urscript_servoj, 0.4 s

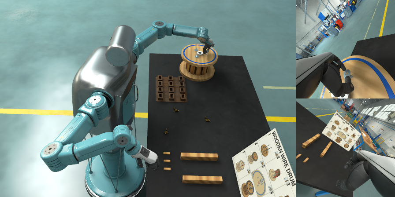R joints 105 104 -75 133 -94 75 -150, 364 -416 1105, 0 1 -100, 100 -1 0, 26, tips 16 18 124, 15 75 125, 6 43 74. L joints 102 76 -96 75 54 -78 74, 487 665 1020, 0 3 -100, -31 -95 -3, 11, tips 17 -28 107, 18 -64 108, 6 -45 62. Torso joints 310. Base. Camera 523 -1062 2157, -18 70 -69, 96 28 2
servoj([1.8279, 1.8201, -1.3167, 2.3128, -1.6481, 1.3051, -2.6137]) # right
rq_move(187) # right
set_thumb([0.016, 0.018, 0.124]) # right
set_index([0.015, 0.075, 0.125]) # right
set_middle([0.006, 0.043, 0.074]) # right
servoj([1.7784, 1.3308, -1.6690, 1.3007, 0.9452, -1.3560, 1.2947]) # left
rq_move(224) # left
set_thumb([0.017, -0.028, 0.107]) # left
set_index([0.018, -0.064, 0.108]) # left
set_middle([0.006, -0.045, 0.062]) # left
set_torso([0.310])
set_base([0.000, 0.000, 0.0000])

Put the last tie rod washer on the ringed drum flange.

rq_move(188) # right
set_thumb([0.015, 0.018, 0.124]) # right
servoj([1.7613, 1.3321, -1.6728, 1.3014, 0.9446, -1.3385, 1.3068]) # left
rq_move(255) # left
set_thumb([0.017, -0.031, 0.105]) # left
set_index([0.018, -0.060, 0.106]) # left
set_base([0.000, 0.000, 0.0001])
